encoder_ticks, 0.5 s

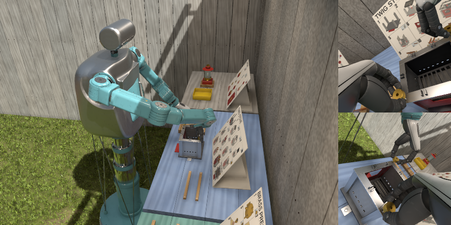R joints 77 12 -98 53 -57 61 98, 494 -27 151, 0 0 -100, -30 95 0, 18, tips 15 30 124, 24 62 126, 6 62 125. L joints 30 26 -61 122 -1 -109 83, 379 127 150, 0 0 -100, -91 -40 0, 18, tips 16 -31 124, 24 -63 125, 6 -63 124. Torso joints 440. Base. Camera 613 -1352 1073, -19 85 -50, 98 20 -3
2925,2189,930,2648,1402,2737,3167,18,15,30,124,24,62,126,6,62,125,2388,2345,1350,3441,2040,813,2993,18,16,-31,124,24,-63,125,6,-63,124,440,0,0,2048

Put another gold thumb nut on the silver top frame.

2921,2189,930,2645,1401,2736,3164,3,16,44,120,23,52,123,6,58,124,2384,2345,1347,3438,2036,817,2995,3,15,-44,120,23,-58,124,6,-58,122,440,0,0,2048
